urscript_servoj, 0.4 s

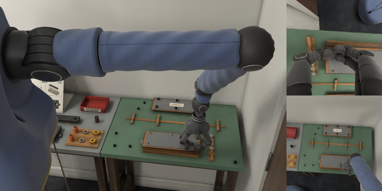R joints 37 97 -83 109 -43 -7 17, 352 -727 862, 2 3 -100, 13 99 3, 2, tips 0 -14 158, 15 8 158, -15 12 160. Torso joints 901. Base. Camera -705 -554 1909, 82 5 -57, 4 -100 -3
servoj([0.6401, 1.6883, -1.4523, 1.9029, -0.7447, -0.1237, 0.2883])
rq_move(252)
set_thumb([0.000, -0.014, 0.158])
set_index([0.015, 0.008, 0.158])
set_middle([-0.015, 0.012, 0.160])
set_torso([0.901])
set_base([0.000, 0.000, 0.0000])

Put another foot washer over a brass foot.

servoj([0.6363, 1.6821, -1.4555, 1.8975, -0.7378, -0.1266, 0.2868])
rq_move(254)
set_thumb([0.000, -0.013, 0.158])
set_index([0.015, 0.009, 0.158])
set_middle([-0.015, 0.011, 0.160])
set_base([0.000, 0.000, 0.0001])
